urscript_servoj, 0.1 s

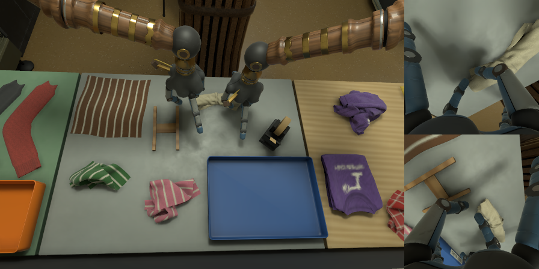R joints 49 69 -121 123 54 -78 -28, 456 -137 82, 0 0 -100, -37 93 0, 25, tips 0 -23 179, 146 0 158, 0 22 179, -145 0 158. L joints 23 85 -137 117 59 -53 -161, 447 76 35, 0 1 -100, 4 -100 -1, 26, tips 0 23 179, 146 0 157, 0 -23 179, -146 0 158. Torso joints 479. Base. Camera 890 -125 800, -37 7 -93, 1 100 7
servoj([0.8623, 1.2022, -2.1146, 2.1526, 0.9488, -1.3646, -0.4922]) # right
rq_move(222) # right
set_thumb([0.000, -0.023, 0.179]) # right
set_index([0.146, 0.000, 0.158]) # right
set_middle([0.000, 0.022, 0.179]) # right
set_ring([-0.145, 0.000, 0.158]) # right
servoj([0.4049, 1.4783, -2.3830, 2.0392, 1.0289, -0.9291, -2.8087]) # left
rq_move(221) # left
set_thumb([0.000, 0.023, 0.179]) # left
set_index([0.146, 0.000, 0.157]) # left
set_middle([0.000, -0.023, 0.179]) # left
set_ring([-0.146, 0.000, 0.158]) # left
set_torso([0.479])
set_base([0.000, 0.000, 0.0000])

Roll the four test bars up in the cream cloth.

servoj([0.8620, 1.2012, -2.1157, 2.1518, 0.9473, -1.3641, -0.4919]) # right
set_thumb([0.000, -0.022, 0.179]) # right
set_index([0.146, 0.000, 0.157]) # right
set_middle([0.000, 0.023, 0.179]) # right
set_ring([-0.146, 0.000, 0.158]) # right
servoj([0.4022, 1.4757, -2.3871, 2.0341, 1.0279, -0.9251, -2.8172]) # left
set_base([0.000, 0.000, -0.0002])
